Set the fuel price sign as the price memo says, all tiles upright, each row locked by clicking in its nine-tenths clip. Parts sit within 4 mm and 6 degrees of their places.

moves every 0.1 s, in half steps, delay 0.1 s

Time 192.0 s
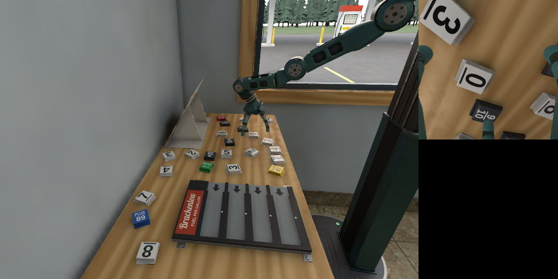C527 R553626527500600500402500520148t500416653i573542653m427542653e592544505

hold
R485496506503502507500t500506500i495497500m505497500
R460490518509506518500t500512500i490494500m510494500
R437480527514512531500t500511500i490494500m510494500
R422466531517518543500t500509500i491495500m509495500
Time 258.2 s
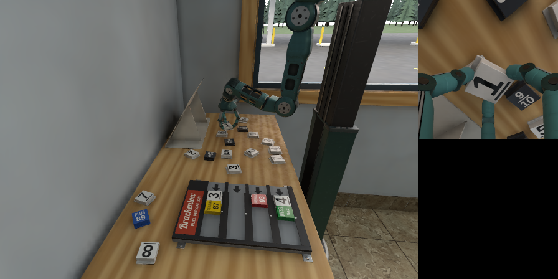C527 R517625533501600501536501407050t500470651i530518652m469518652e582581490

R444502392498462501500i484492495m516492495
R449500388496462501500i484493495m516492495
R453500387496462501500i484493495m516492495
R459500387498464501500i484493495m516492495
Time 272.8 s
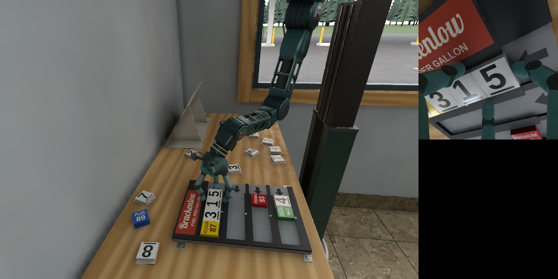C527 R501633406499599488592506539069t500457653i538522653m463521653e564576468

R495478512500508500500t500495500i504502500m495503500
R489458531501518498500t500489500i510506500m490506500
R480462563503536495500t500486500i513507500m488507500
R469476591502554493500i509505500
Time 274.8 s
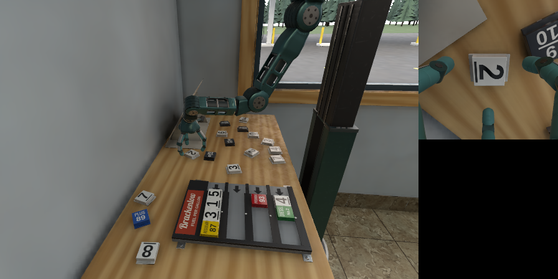C527 R474631484500600499537499407097t500443653i550529653m451528653e545571481

R499502498t500503500i498499500m502499500
R498518499t500508500i493496500m507496500
R498532499t500512500i490494500m510494500
R500528500t500511500i490494500m510494500
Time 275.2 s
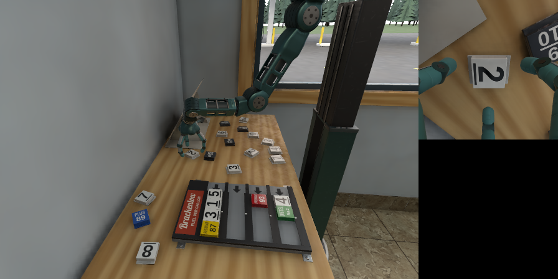C527 R474634484501600500537500407084t500450653i544525653m456525653e545571481

R500518500t500512500i490494500m510494500
R500508500t500512500i489494500m511494500
Rt500512500i489494500m511494500
Rt500513500i489494500m511494500
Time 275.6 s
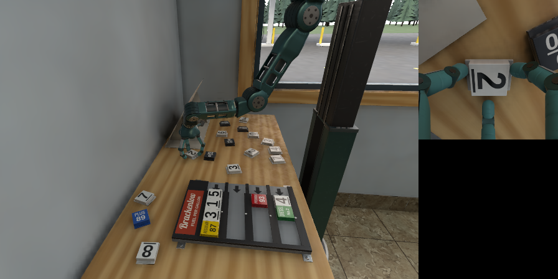C527 R474637484500600500537500407059t500463653i533519653m467519653e544571481

Rt500502499i497498499m502499499
Rt500506497i490494496m505497497
Rt500510495i484491493m509495495
Rt500513495i483490493m511493495
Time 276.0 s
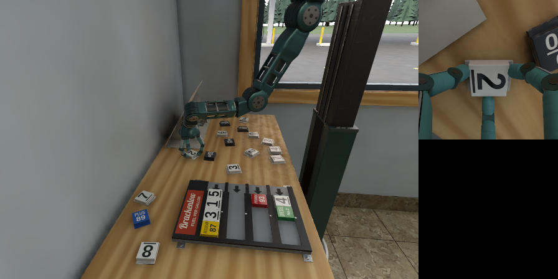C527 R474637484500600500537500407049t500465652i531518653m476514651e544571481

Ri484491494m509495497
R502496499501500502500t500513496m508496497
R506472494500504506500
R518448484498510515500
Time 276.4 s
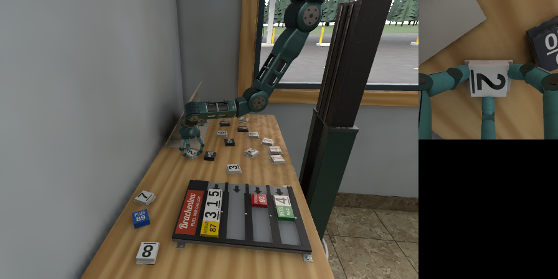C527 R474634484498600500536501407048t500465652i531518652m476514650e546572481

R545440461493524525500
R571444438487538533500
R587462427480548536500
R594480423469556537500
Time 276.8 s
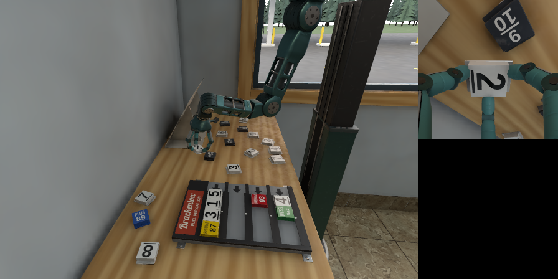C527 R485623474478597496515499401048t500465652i531518652m476514650e559577481

R594488425456558532500
R593492428446558527500
R590494431436556516500
R585494430428554505500
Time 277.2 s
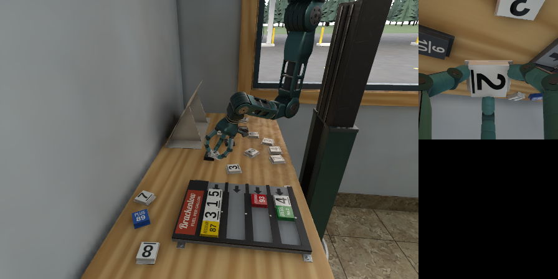C527 R504620457450584480476465409048t500465652i531518652m476514650e580581487

R580496427427556487500i485490494
R577500424428554470500i485490494
R573502423434554455500i485490494
R571502424444554442500i485489494
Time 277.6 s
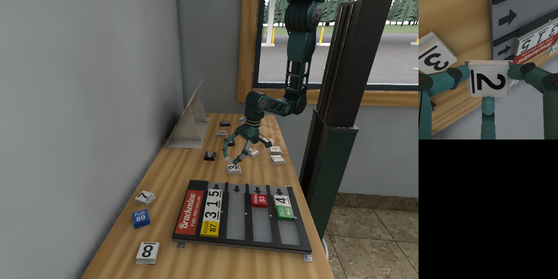C527 R522619441447575460440434456048t500465652i531518652m476514650e591580495

R569502426460556433500i485489494
R573504430475558426500i485489494m507495497
R577508437494562426500i485489495
R582514446511564428500i485489495
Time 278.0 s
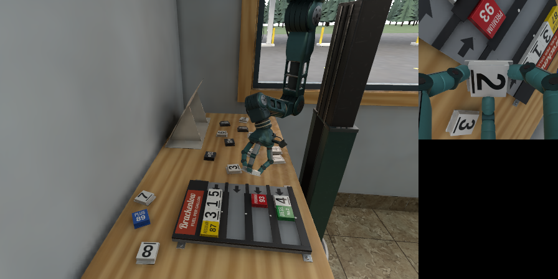C527 R538620425468586460405468506048t500465652i531518652m476514650e588581493

R587520457526568435500i485489494
R587528469537568449500i485489494
R568536483534554467500i485489494
R544540495525534480500i486489494
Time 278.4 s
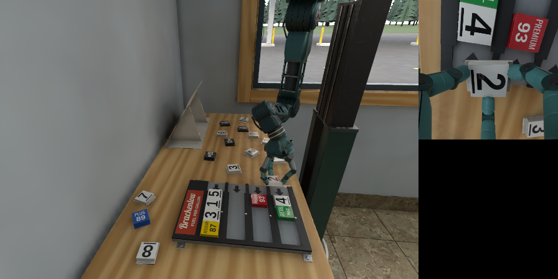C527 R557626418494599490414500550048t500465652i531518652m476514650e582581486

R523526499514516490500i486489494
R506510500i486488494m507495497
Ri486488495m507495498
R500500500i486488495m507495498
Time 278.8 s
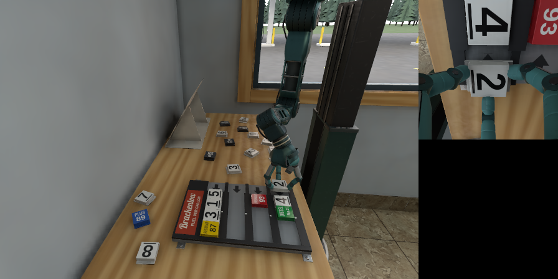C527 R561630418500600499420501559048t500465652i531518652m476514650e581581485

R500500500i486488495m507495498
R500510500i486488495m507495497
R500518500i486488495m507495497
R500518500i486488495m507495497
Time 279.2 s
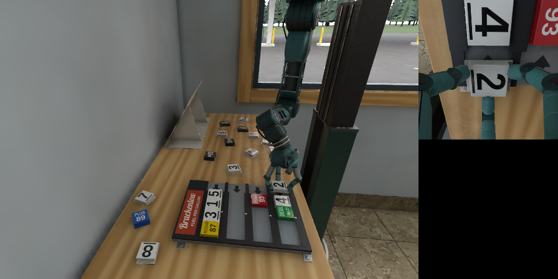C527 R561632418500600499420501559048t500465652i531518652m476514651e581581485

R502512499i486488495m507495497
R504506499i486488495m506495497
R506502498i486487494m506495497
Ri486487494m506495497
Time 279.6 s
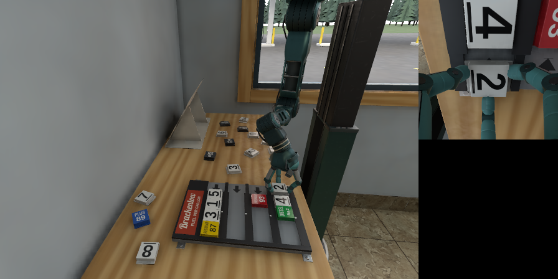C527 R562634418500600499420501560048t500466652i531518652m476514650e582581485

R504500501499500498500i486487494m506495497
Ri486487495m506495498
Ri486487495m506495498
Rt500510497i489490496m505496498
R504502499t500503499i496497499m502499499
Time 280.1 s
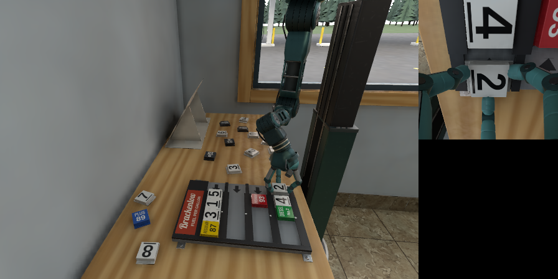C527 R562634418500600499420501560049t500466652i532518652m476514650e582581485

R501500498t500499500i501500500m499500500
R501500496t500499500
R500502494t500498500i501501500m499501500
R498500494t500498500i502501500m498501500
R498500492498500501500t500494500i505503500m493504500
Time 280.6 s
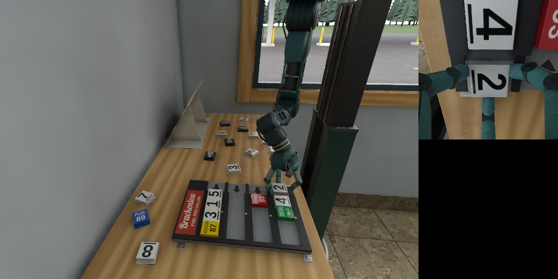C527 R562634417500600499420501560053t500463652i533519652m475515650e581581484

R495496478488500502500i506503500m491505501
R495492462480500504500i506503500m492505501
R492494448484502503500i501501500m495503501
R491498438i498499500m497502501
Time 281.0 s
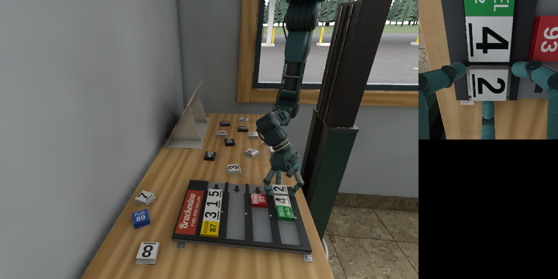C527 R561633412499600491420505560066t500458652i538522652m467519651e581581484

R491500436
R493500444
R496498468
R499498490
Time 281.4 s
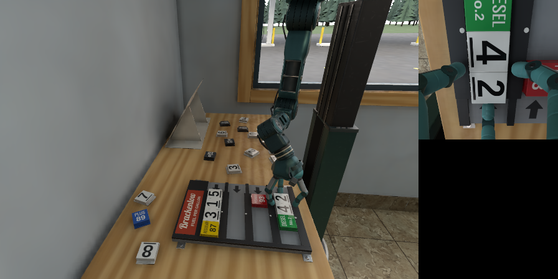C527 R559633399499599488420506560068t500458652i537521652m464521652e576579475

hold
hold
R501476516t500497500i503501500m497502500
R503456537500502500500t500491500i507504500m492504500
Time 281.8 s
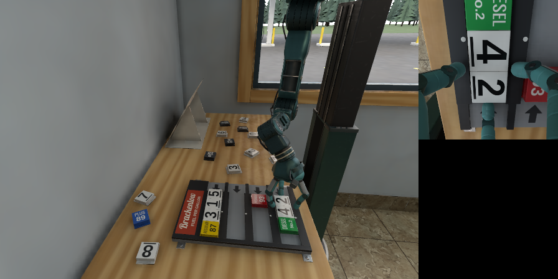C527 R559633398499599488420506560068t500458652i537521652m464521652e576579474

R506462574502506499500t500486500i512507500m488507500
R508476606501510498500t500488500i511506500m490506500
R500490623503516497500
R488498625505522496500
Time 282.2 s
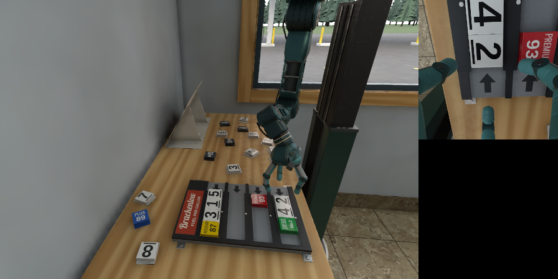C527 R560625416499599488424507564094t500444652i548528652m452528652e585581490

R472504621507530496500
R458506615510538493500
R447504613512546490500
R442502610512552490500
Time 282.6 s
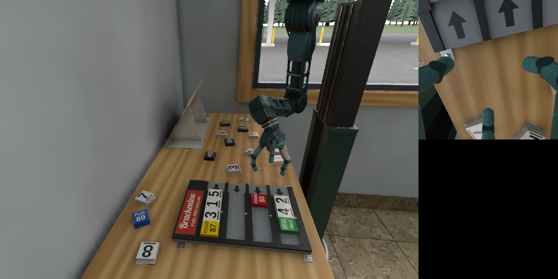C527 R553625442502600493443507582097t500443652i550529652m451528652e597580496

R440500612510558491500
R443498614509564489500
R452498617508570491500
R463500618506572494500
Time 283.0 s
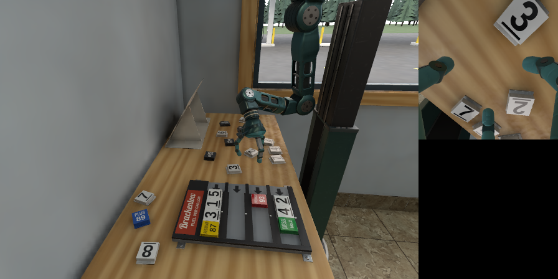C527 R541624466508600495485506599097t500443652i550529652m451528652e598580489

R476502620503574497500
R490502624504576501500
R508504623507578502500
R524506620507578504500
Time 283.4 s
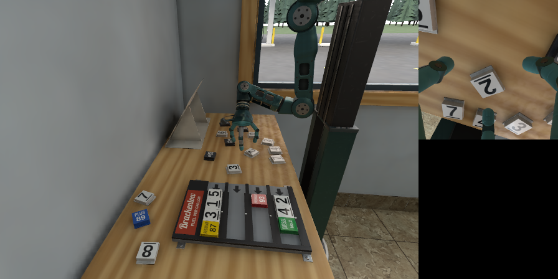C527 R536625489507599492534505594098t500443652i550529652m451528652e597580483

R538506618508576506500
R546506616511570507500
R550504614512564505500
R552504614511556501500
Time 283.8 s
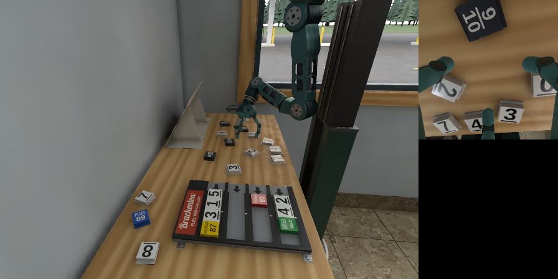C527 R545626518497600495582505557098t500443652i550529652m451528652e591579474

R548502617510544499500
R543500621508534498500
R532500624508522498500
R522500625
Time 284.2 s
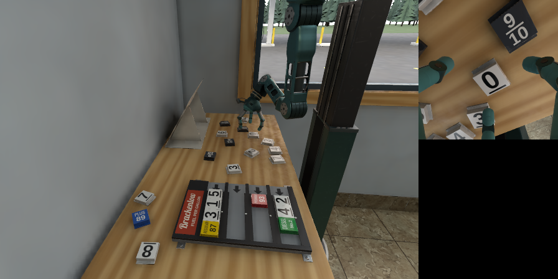C527 R555626544496600502596503529098t500443652i550529652m451528652e584581487

R508500627505496496500
R497500626503484497500
R488504623501470496500
R484508618499460496500
